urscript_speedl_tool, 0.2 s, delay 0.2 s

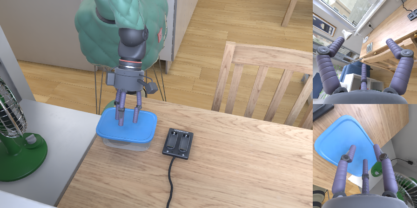R -91 535 482, -12 85 -52, -20 -53 -82, 50. L 370 270 916, 2 7 -100, -93 38 1, 102. Camera 631, 0 70 71, 100 0 0

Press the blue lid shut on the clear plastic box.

speedl(in_tool([0.000, -0.003, 0.003, 0.00, 0.00, 0.00]), a=5) # right
rq_move(131) # right
speedl(in_tool([0.001, 0.000, -0.004, 0.00, 0.00, 0.00]), a=5) # left
rq_move(0) # left
